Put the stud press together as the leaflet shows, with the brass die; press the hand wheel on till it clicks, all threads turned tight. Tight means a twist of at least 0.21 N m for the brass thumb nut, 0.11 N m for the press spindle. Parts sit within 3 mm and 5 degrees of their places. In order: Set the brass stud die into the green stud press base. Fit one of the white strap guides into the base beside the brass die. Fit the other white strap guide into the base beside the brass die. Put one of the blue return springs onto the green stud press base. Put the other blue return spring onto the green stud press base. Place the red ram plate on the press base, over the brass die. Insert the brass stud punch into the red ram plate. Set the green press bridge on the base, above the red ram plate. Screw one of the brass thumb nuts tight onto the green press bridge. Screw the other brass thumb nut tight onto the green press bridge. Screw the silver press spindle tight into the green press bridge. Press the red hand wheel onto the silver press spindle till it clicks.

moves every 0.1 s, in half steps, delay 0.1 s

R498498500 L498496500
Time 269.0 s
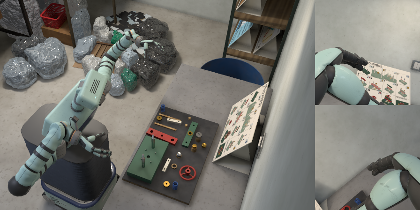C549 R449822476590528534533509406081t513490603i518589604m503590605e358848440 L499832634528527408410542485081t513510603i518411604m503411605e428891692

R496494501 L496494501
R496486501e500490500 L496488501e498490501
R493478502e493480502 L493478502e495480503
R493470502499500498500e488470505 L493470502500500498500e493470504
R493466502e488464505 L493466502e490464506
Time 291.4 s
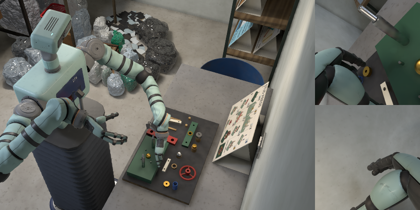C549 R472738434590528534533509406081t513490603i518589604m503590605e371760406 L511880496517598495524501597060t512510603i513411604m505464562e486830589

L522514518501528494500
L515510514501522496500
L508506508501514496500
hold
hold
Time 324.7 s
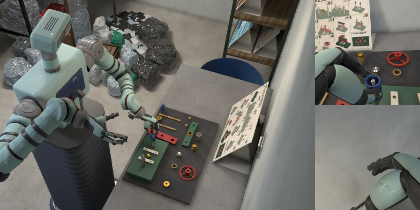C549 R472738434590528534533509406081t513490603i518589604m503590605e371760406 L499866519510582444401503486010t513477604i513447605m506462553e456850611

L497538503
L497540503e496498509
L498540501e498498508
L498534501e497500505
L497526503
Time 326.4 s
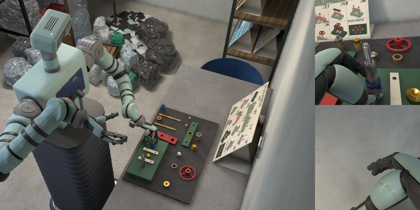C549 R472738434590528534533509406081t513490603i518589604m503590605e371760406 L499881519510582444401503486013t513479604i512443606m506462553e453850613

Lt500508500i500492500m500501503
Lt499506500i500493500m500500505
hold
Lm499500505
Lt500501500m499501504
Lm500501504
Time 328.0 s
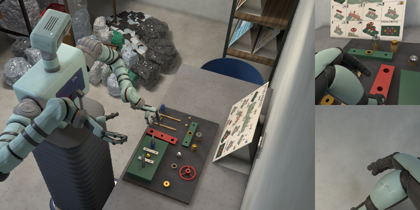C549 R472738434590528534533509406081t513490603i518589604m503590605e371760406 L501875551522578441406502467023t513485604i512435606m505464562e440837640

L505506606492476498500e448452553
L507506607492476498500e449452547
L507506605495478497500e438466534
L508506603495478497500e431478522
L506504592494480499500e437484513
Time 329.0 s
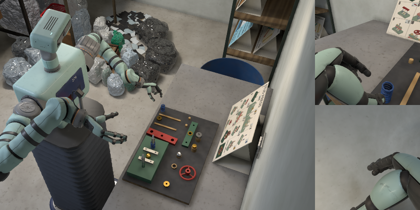C549 R472738434590528534533509406081t513490603i518589604m503590605e371760406 L504878595543571444421500439023t513485604i512435606m505464562e416824653

hold
hold
hold
L500498498
hold
L500498498
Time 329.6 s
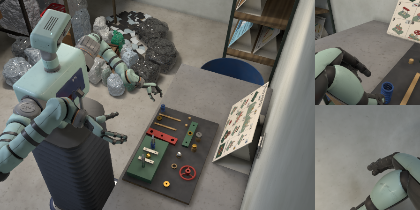C549 R472738434590528534533509406081t513490603i518589604m503590605e371760406 L505878594543571444421500439023t513485604i512435606m505464562e416825652

hold
hold
L510508494498500500500
L519520488
L522526485
L522526485
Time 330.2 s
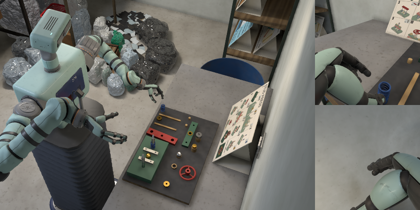C549 R472738434590528534533509406081t513490603i518589604m503590605e371760406 L508882592543570444421500439023t513485604i512435606m505464562e419829649

L517524488
L511522490
L507518489
L506516491
L503508495
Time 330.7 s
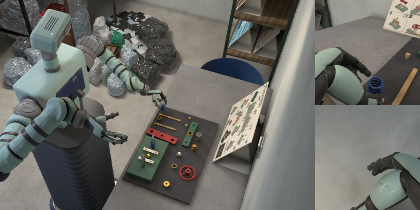C549 R472738434590528534533509406081t513490603i518589604m503590605e371760406 L512889589543570444421500439023t513485604i512435606m505464562e422835645

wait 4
L500496502
hold
hold
L498498501t500497500i500505499
Lt500495500i500507499
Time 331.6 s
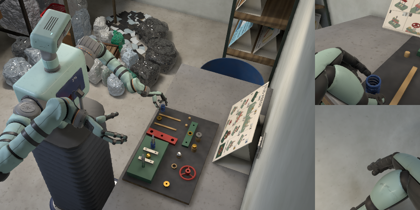C549 R472738434590528534533509406081t513490603i518589604m503590605e371760406 L512889589543570444421500439023t513485604i512436606m505464562e421835645

Li500506500
Lt500496500i500504500
Lt500496500i500504500
Li500505500
Lt500496500i500505500
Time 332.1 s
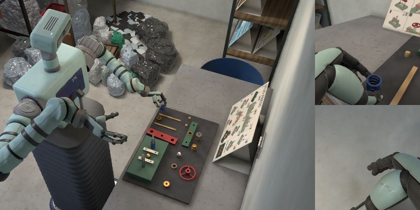C549 R472738434590528534533509406081t513490603i518589604m503590605e371760406 L512890589543570444421500439013t513479604i513443605m505464562e421835645

Lt500496500i501500500
Lt500496499i501505499
Lt501489497i502512496m500500498
Lt502482494i503520493m500500497
Lt502481494i503520493
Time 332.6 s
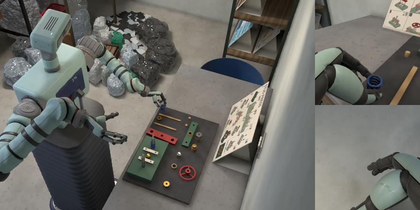C549 R472738434590528534533509406081t513490603i518589604m503590605e371760406 L512890589543570444421500439010t513477604i513446605m505463562e421835645

L500494500t502481494m500500497e507494504
L500478498i502519493m500500497
L500460492t502480493
L497450470500502502500m500500497
L497446446500504500500e524504496
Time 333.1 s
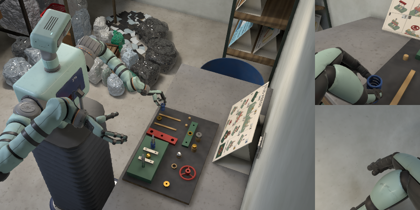C549 R472738434590528534533509406081t513490603i518589604m503590605e371760406 L512885588543570444421500439009t513477604i513447605m505463558e423833646

L497444427500506500500e530516485
L500442418500508500500m500500498e535526474
L498440415500508500500e540532464
L496440415500506500500e542536455
L498438415498506500500m500499498
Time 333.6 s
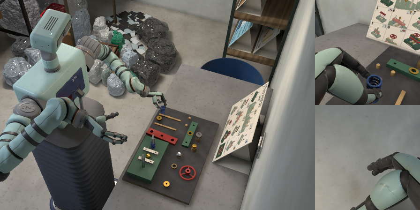C549 R472738434590528534533509406081t513490603i518589604m503590605e371760406 L511870568540571442418500443009t513476604i513446605m506463554e431839641

L498440415498508500500
L494444414500508500500e544540428
L488448413500508500500e543540418
L483454409500508500500e534538410
L477462408498508500500e525532405
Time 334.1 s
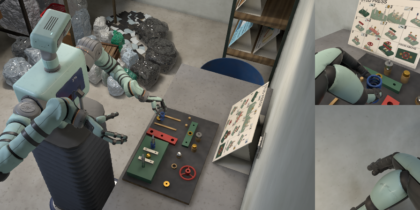C549 R472738434590528534533509406081t513490603i518589604m503590605e371760406 L510854542536571439414500449009t513476604i513446605m506462553e444852616

L469472408498508500500e516526407
L463482409500508500500e508522409
L456488409500508500500e502516414
L454492410498508500500e497510421
L453496412498508501500e494506422
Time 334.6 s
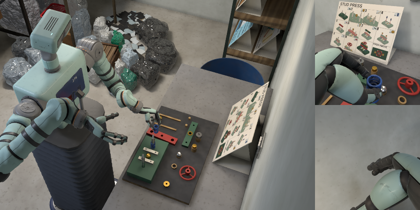C549 R472738434590528534533509406081t513490603i518589604m503590605e371760406 L500849515531571437410500455009t513476604i513446605m506462552e446858591

L453498412500506502500e494502424
L455498415500506500500e492498430
L459500424498508500500e494496441
L473512452e497498468
L486520480e501498494
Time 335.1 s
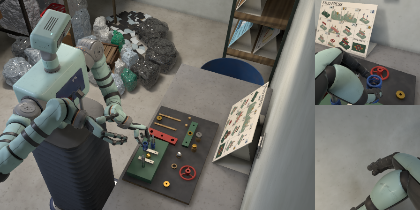C549 R472738433590528534533509406081t513490603i518589604m503590605e371760406 L488849492528570435408500461009t513476604i513446605m506462552e444858574

L495514497
hold
L499498504
hold
L500498502
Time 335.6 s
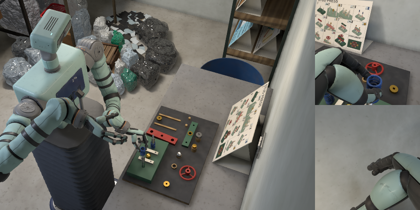C549 R472738434590528534533509406081t513490603i518589604m503590605e371760406 L487852490527570434408499461009t513476604i513446605m506462552e444858575

L499504504500500498500
L501512506
L501524506500500498500
L499530504
L499526504
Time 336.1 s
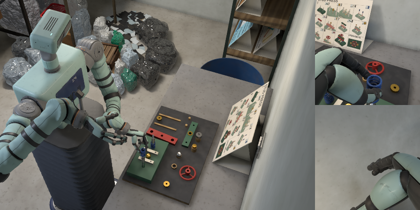C549 R472738434590528534533509406081t513490603i518589604m503590605e371760406 L487856490528570435408501461009t513476604i513446605m506462552e445858577

L499518504
L498514501t500481494
L498514501e509498506
L500512502
L499514504
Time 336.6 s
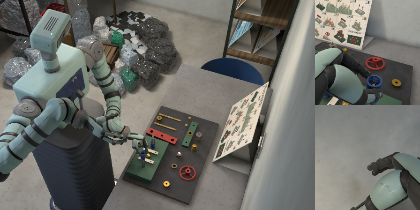C549 R472738434590528534533509406081t513490603i518589604m503590605e371760406 L487862490528570435408501461009t513476604i513447605m506462552e446858580

L499524504
L499534504
L499536504
L500536502
L500536502t502480493e508498508
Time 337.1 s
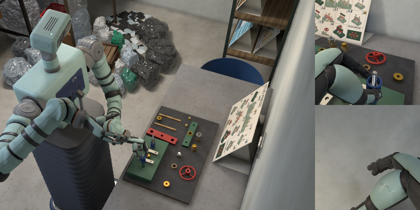C549 R472738434590528534533509406081t513490603i518589604m503590605e371760406 L487870491528570435408501461010t512477604i513447605m506462552e446858582

L499534504e511498507
L499526504
L497518503
L499512504
L500508502
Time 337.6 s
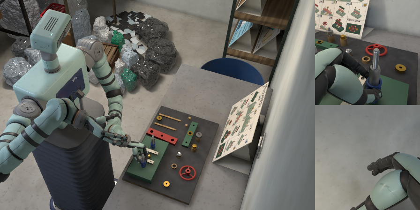C549 R472738434590528534533509406081t513490603i518589604m503590605e371760406 L487879491528570435408501461009t512476604i513447605m506462552e447858584

L500502502
hold
hold
Lt502485495i502514495
Lt501495499i501505499
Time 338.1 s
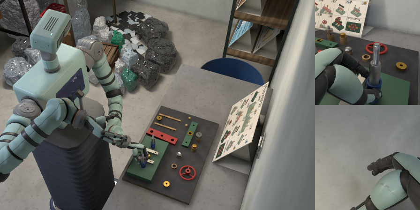C549 R472738434590528534533509406081t513490603i518589604m503590605e371760406 L487880491528570435408501461009t512476604i513446605m506462552e447858584

Lt500501500i500499500
Lt499501500i500499500
Lt499502500i500499500
Lt499502500i500498500
Lt500505500i500494500m500500502
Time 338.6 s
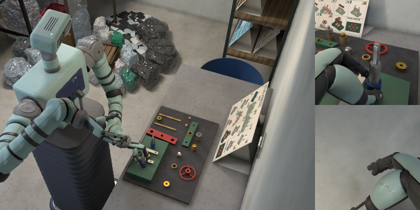C549 R472738434590528534533509406081t513490603i518589604m503590605e371760406 L487881490528570435408501461013t512479604i513444605m506462552e447858584

Lt500507500i500492500m500501505
Lm500502506
Lt500503500m500501506
Lm500500505
hold
